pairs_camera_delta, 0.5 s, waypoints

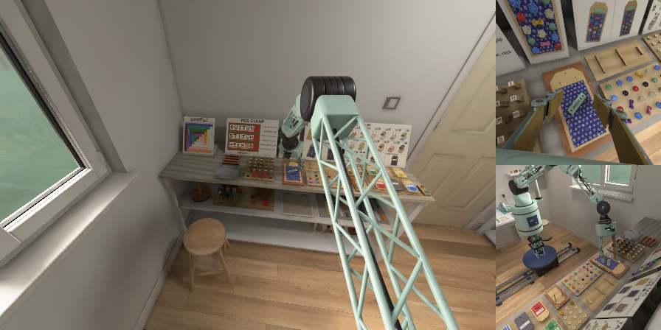R 308 3 1275, 27 52 81, 80 35 -49, 80. Base. Camera 821, 0 -81 -59

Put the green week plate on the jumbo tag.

position x=-1 y=+0 z=+0 rotation rx=-0.3 ry=-28.6 rz=-20.4 | base forward=+0 left=+0 turn_left=+0.0
